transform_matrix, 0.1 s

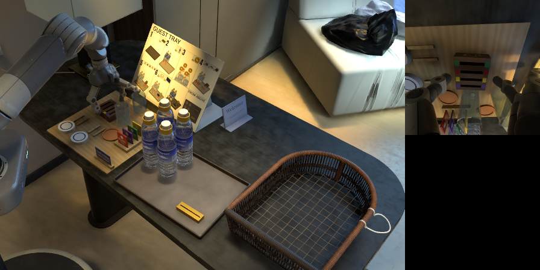R 407 539 818, 8 -11 -99, 83 56 1, 94, tips 0 -60 176, 30 121 160, 0 57 178, -30 124 157. Base. Camera 486 -960 1934, 15 74 -66, 98 -18 2
matrix: -0.558 0.825 0.085 0.407 0.818 0.565 -0.112 0.539 -0.140 0.007 -0.990 0.818; gripper: 0.094; thumb: 0.000 -0.060 0.176; index: 0.030 0.121 0.160; middle: 0.000 0.057 0.178; ring: -0.030 0.124 0.157
base: 0.000 0.000 0.000

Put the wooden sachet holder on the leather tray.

matrix: -0.557 0.826 0.084 0.407 0.819 0.564 -0.110 0.539 -0.139 0.008 -0.990 0.802; gripper: 0.090; thumb: 0.000 -0.058 0.176; index: 0.030 0.124 0.157; middle: 0.000 0.055 0.178
